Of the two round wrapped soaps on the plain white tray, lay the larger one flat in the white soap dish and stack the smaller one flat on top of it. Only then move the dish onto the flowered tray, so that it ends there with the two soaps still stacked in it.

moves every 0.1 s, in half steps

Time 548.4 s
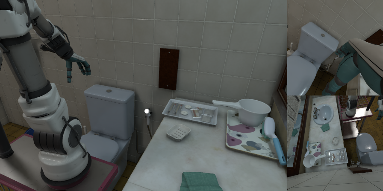C526 R422583477500600500539500592096t515488623i521606624m504606625r487607622e425491364

R498498498
Rm500498500
Ri498500500m500481499r500489501
Ri496500500m500456485r500458494
Ri495500500m502446462r502437467
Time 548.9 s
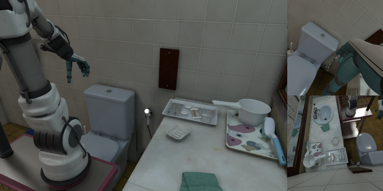C526 R422583477500600500539500592085t515488623i518605624m504570616r487574619e425491364

Rm502461457r503452448
Ri498500500m502484471r502481459
Rr501497481
Rm500499494r500499493
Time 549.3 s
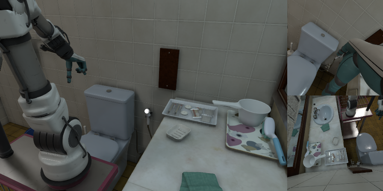C526 R422583477500600500539500592072t515488623i515605624m506543578r490540570e425491364

Rt500501500i500499500m500500495r500500495
R512502502t500512501i500489501
R533508506t500515501i500487501
R559516508t500514501i500485501
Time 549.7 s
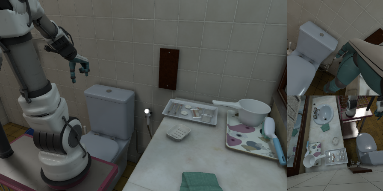C526 R425584477500600500539500592056t515498624i515595625m506543574r490540566e426491365

R583524513t500513500i500486500
R597528515t500506500i500495500
R601530516t501518499i501484499m500500498r500500498
R603530516t500504500i500495500m500501500r500500499
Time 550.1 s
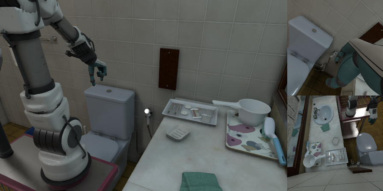C526 R445590481500600500539501592035t515512624i516581625m506543574r490540566e429490372

R603530516t501517498i501482498m500500498r500500498
R605528516t499496500i499505500m500500501r500500501
R603528516
R597526513
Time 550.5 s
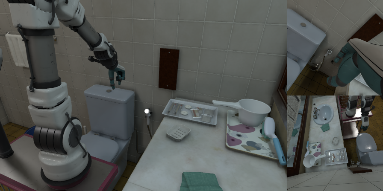C526 R471598485499600500539501592031t515515624i515579625m506544574r490540566e436489385

R591524512
R589524514
R595528515
R599530515e570516553
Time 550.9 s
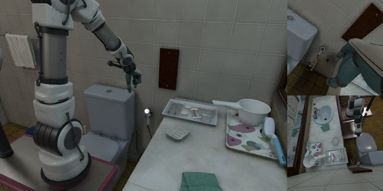C526 R490604488499600499539501592033t515514624i515580625m506544574r490540566e443491399

R601528516e584520541
R603528516
R600528518
R600528518
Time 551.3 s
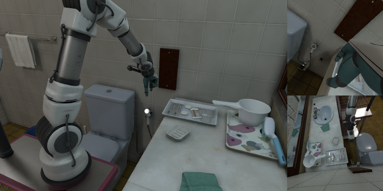C526 R515612492499600499539501592034t515513624i515580625m506544574r490540566e461497407

R603528516
R603528516
R600528518
R600528518
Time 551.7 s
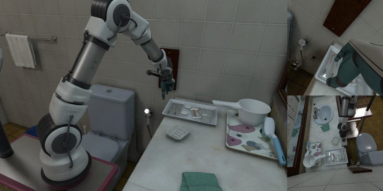C526 R538619496499600499538501592034t515513624i515580625m506544574r490540566e479506414

R599528515
R603530516
R597528517
R591524514
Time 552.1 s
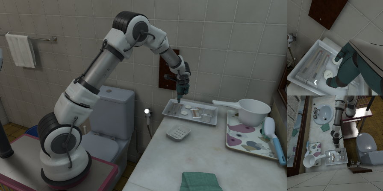C526 R558625500499600499538501592034t515513624i515580625m506544574r490540566e493518421

R567516510
R541510507
R518504503
hold
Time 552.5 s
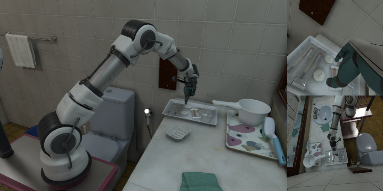C526 R569629501499600500539501592034t515513624i515580625m506544574r490540566e500525424

R498494500
hold
R496502499
R493522503
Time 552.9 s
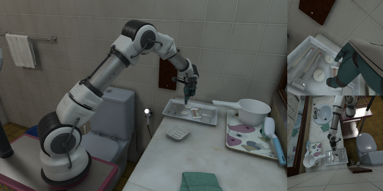C526 R569629501500600500539500592034t515513624i515580625m506544574r490540566e500525424

R495546507e520526512
R494572509e532540512
R492580509e539546507
R495566503e534542502
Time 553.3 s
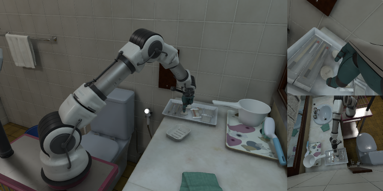C526 R569644503500600500539501592034t515513624i515580625m506544574r490540566e506533426

R496542499e525528498
R498520500e514516498
Re504506501
hold
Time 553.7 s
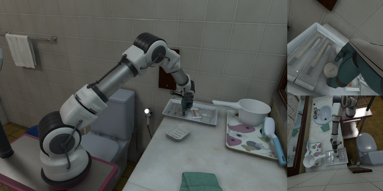C526 R569650504500600500539500592034t515513624i515580625m506544574r490540566e509536426

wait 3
R496494497
R496492497
hold
hold
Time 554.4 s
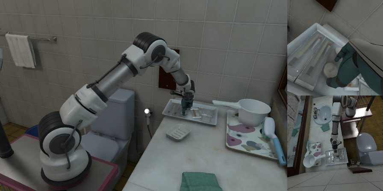C526 R568650503500600500539500592034t515513624i515580625m506544574r490540566e509536425

hold
R496498499
R496502499
R498504500
R500506500
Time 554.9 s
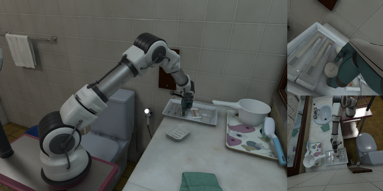C526 R568651503500600500539500592034t515513624i515580625m506544574r490540566e509537425

R498506500
R496506499
R498496498
hold
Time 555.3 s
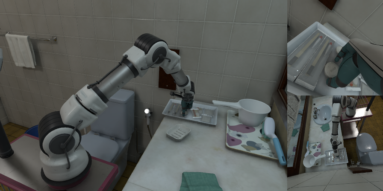C526 R569651503500600500539500592034t515513624i515580625m506544574r490540566e510537425

hold
R496496499
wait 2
Rt500508500i500493500
Rt500513500i500488500
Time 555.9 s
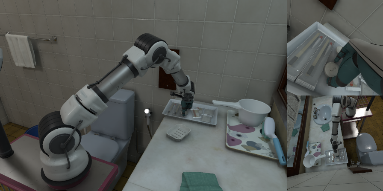C526 R568651503500600500539500592028t515517624i515576625m506544574r490540566e510537425

Ri500489500
Rt501503500i501497500
Rt501508498i501492498m500500497r500500497
Rt502513497i502487497
R496492499t501513497m500500497r500500497
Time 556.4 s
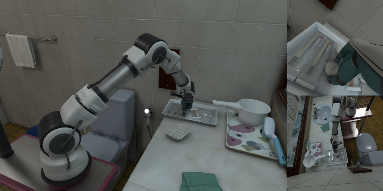C526 R568651503500600500539500592023t515521624i515574625m506544571r490540564e510537425

R496472499t501515497i502485497m500500497r500500497
R495450491m500500497
R487438461500504498500m500500497r500500497
R476442429500510500500
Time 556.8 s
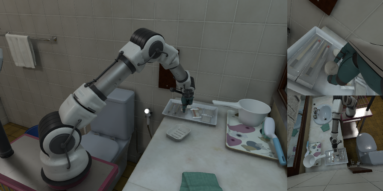C526 R567643500500600500540500592023t515521624i516574625m506544568r490540560e506530422

R466462403500512500500m500500497r500501497
R460488391500512500500
R459498387500514500500m500500497r500501498
R459496389500514500500
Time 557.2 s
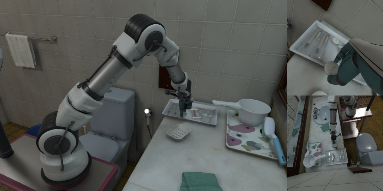C526 R559639477501600500549500587023t515521624i516574625m506544565r490541557e504519401

R460496390500514502500
R465498398500512502500m500501499r500501499
R471496422500508500500
R481496448500506500500
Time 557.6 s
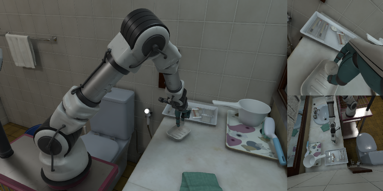C526 R552639456501600500556499583023t515521624i516574625m506545563r490542556e504516378

R490498476
R495498493
hold
hold
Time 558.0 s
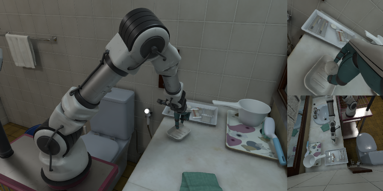C526 R551639453500600500558500582023t515521624i516574625m506545563r490543556e503516375

R498510500
R498526500e531530485
R498536500e540542479
R496538499
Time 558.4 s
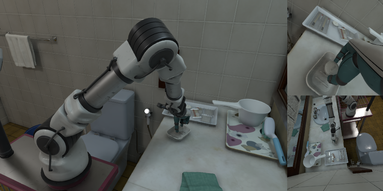C526 R551646453500600500557500582023t515521624i516574625m506545563r490543556e509521372

R496530499
R496518499t501511498i500489498
R498506500t500504500i500496500
Rt500499500i500501500
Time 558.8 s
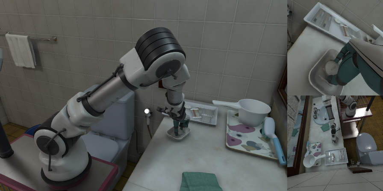C526 R551650453500600500558500582024t515520624i515574625m506545563r490543556e513526370

Rt500497500i501503500
Rt500495500i501505500
Rt500494500i500506500m500499505r500499504
Ri499503500m500498507r500499505
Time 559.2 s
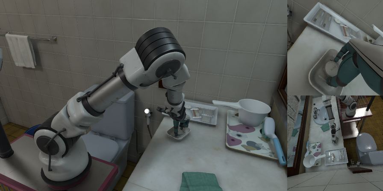C526 R551650453500600500557500582032t515515624i516580625m506544564r490542557e513526370

Rt500498500m500499507r500499505
R496494499m500500506r500499505
R498474500r500499505
R501452506
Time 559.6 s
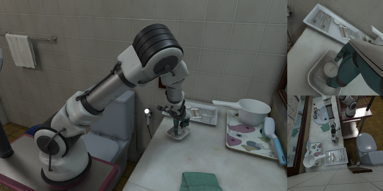C526 R551646453500600500557500582034t515513624i515581625m506543573r490540565e512524371

R512446535500504500500m500500501
R523452563500508500500
R532470585500508500500
R536488596500508500500
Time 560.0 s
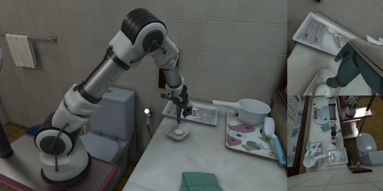C526 R556639466500600500561500579034t515513624i515580625m506543574r490540566e504516390

R539496600500510500500
R537496600500510498500
R537496600498510498500
R538498598498510498500
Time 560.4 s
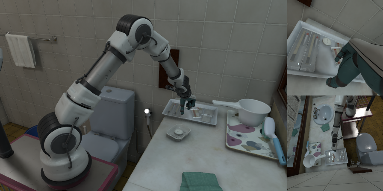C526 R566639491499600500567501574034t515513624i515580625m506543574r490540566e496520422

R537496602500508498500
R538498596500510498500
R538498598500510498500
R535500591500508498500
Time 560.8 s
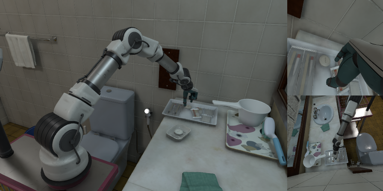C526 R575639512499600500572500569034t515513624i515580625m506543574r490540566e488534448

R528508574500506498500
R516512547500504498500
R508506522
R501500506
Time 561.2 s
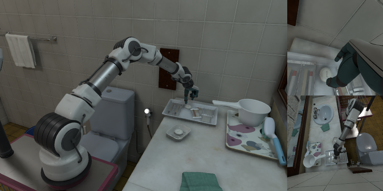C526 R579641522500600500574500567034t515513624i515580625m506543574r490540566e487545457

hold
hold
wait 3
R499496496
hold
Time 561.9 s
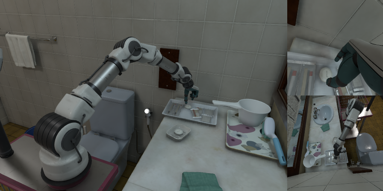C526 R579641521500600500574500567034t515513624i515580625m506543574r490540566e487545457

hold
R498496500
hold
R496504497
R494518497
R494530497
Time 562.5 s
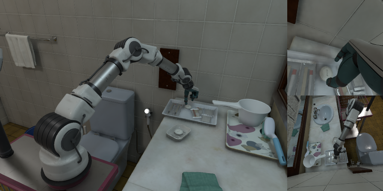C526 R579643521500600500574500567034t515513624i515580625m506543574r490540566e488546457

R494536497
R496532497
R498524500
R498512500t500512500i500488500
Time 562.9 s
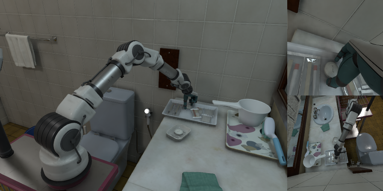C526 R578651521500600500574500567034t515513624i515580625m506543574r490540566e490549457

hold
Rt500507500i500492500
Rt501504499i501496499
Rt501510498i501490498m500500497r500500497
Rt501514497i502486497
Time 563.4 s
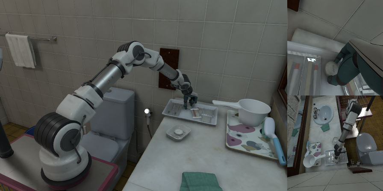C526 R578651521500600500574500567024t515519625i515573625m506543573r490540565e490549457

R498486500m500500497r500500497
R496466499t501515497i502484497m500500497r500500497
R492444488500508500500m500500497
R484432467500522500500m500500497r500500497
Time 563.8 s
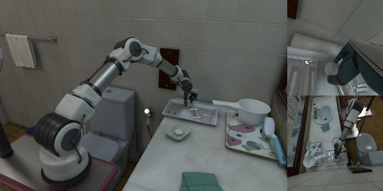C526 R577644519500600500577500564023t515520624i515573625m506543568r490540560e487546457

R477446447500534500500e428460518
R471470432498542500500m500500497r500501497
R468492425498546500500
R467496421498550500500
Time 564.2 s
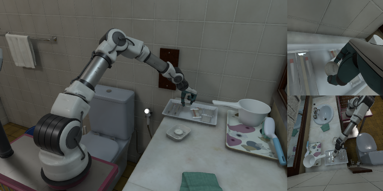C526 R571639504500600500593500536023t515520624i515573625m506543565r490541557e471538461

R467496421498550500500m500501498r500501499
R467496423498548500500
R467496421498550500500
R469498423498550500500e425552548
